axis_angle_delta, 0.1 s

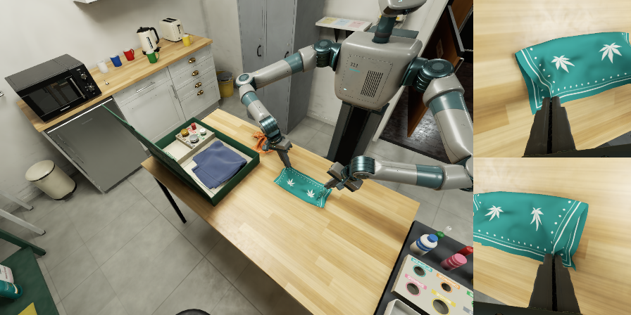R 554 -122 77, -12 38 -92, -5 -93 -37, 2. L 554 97 77, -12 -38 -92, 5 -92 38, 2. Base. Camera 1224 244 978, -45 -50 -74, -66 75 -11

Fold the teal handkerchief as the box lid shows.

right position: -1.2 0.0 -1.7; rotation: -0.56 -0.82 0.12 3.7; gripper: 0.1
left position: -1.3 -0.1 -1.7; rotation: 0.57 -0.82 -0.05 4.0; gripper: 0.0
base: 0.0 0.0 0.0
